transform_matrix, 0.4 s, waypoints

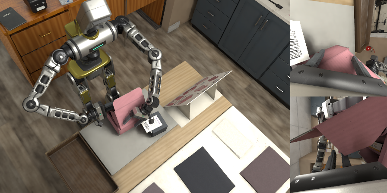R 392 -87 168, 19 98 4, 30 -2 -95, 17. L 533 -76 110, -10 -67 -73, -39 -65 65, 86. Base. Camera 995 -516 1546, -33 38 -86, 64 76 9
right matrix: 0.934 0.303 0.187 0.392 -0.192 -0.015 0.981 -0.087 0.300 -0.953 0.044 0.168; gripper: 0.017
left matrix: 0.915 -0.392 -0.099 0.533 -0.351 -0.650 -0.674 -0.076 0.200 0.651 -0.732 0.110; gripper: 0.086
base: 0.000 0.000 0.000

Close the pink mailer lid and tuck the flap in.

right matrix: 0.981 0.016 0.194 0.391 -0.194 0.001 0.981 -0.087 0.015 -1.000 0.004 0.164; gripper: 0.023
left matrix: 0.909 -0.405 -0.100 0.532 -0.362 -0.643 -0.675 -0.075 0.209 0.649 -0.731 0.109
